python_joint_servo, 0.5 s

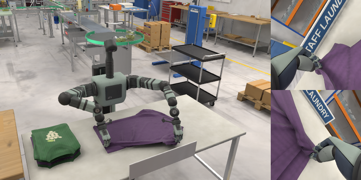R joints 114 48 57 126 57 32 -21, 471 -200 834, 0 -1 -100, 100 3 0, 0, tips 12 30 105, 17 42 106, 2 41 107, -10 39 103. L joints 100 35 71 63 46 0 -69, 675 247 860, 0 1 -100, -98 20 1, 0, tips 12 -31 105, 18 -44 106, 3 -43 106, -11 -38 102. Torso joints 657. Base. Camera 1772 -692 1925, -79 43 -43, 47 88 2
right.servo_j([1.981, 0.837, 0.991, 2.199, 0.994, 0.550, -0.362])
right.gripper.move(0.000)
right.move_thumb(0.012, 0.030, 0.105)
right.move_index(0.017, 0.042, 0.106)
right.move_middle(0.002, 0.041, 0.107)
right.move_ring(-0.010, 0.039, 0.103)
left.servo_j([1.737, 0.603, 1.239, 1.105, 0.811, -0.004, -1.204])
left.gripper.move(0.000)
left.move_thumb(0.012, -0.031, 0.105)
left.move_index(0.018, -0.044, 0.106)
left.move_middle(0.003, -0.043, 0.106)
left.move_ring(-0.011, -0.038, 0.102)
torso.move(0.657)
base.move(0.000, 0.000, 0.000)

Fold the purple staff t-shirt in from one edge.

right.servo_j([1.983, 0.837, 0.992, 2.200, 0.997, 0.548, -0.360])
right.move_thumb(0.017, 0.064, 0.087)
right.move_index(0.016, 0.024, 0.096)
right.move_middle(0.005, 0.029, 0.100)
left.servo_j([1.829, 0.725, 1.299, 1.347, 0.933, 0.093, -1.102])
left.move_thumb(0.017, -0.065, 0.088)
left.move_index(0.016, -0.024, 0.096)
left.move_middle(0.004, -0.033, 0.100)
